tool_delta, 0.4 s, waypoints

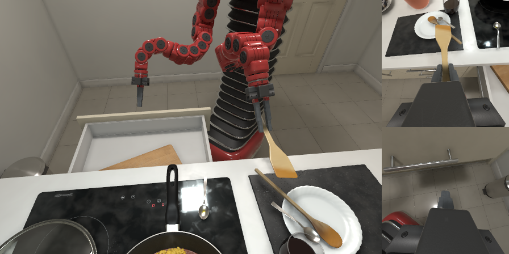R -275 716 880, -9 82 -57, -98 1 18, 0. L 231 513 502, 15 73 -67, -99 7 -15, 16. Camera 756, -1 71 71, 100 2 0

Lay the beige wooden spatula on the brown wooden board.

R499501500500500500501 L420624416467503530484
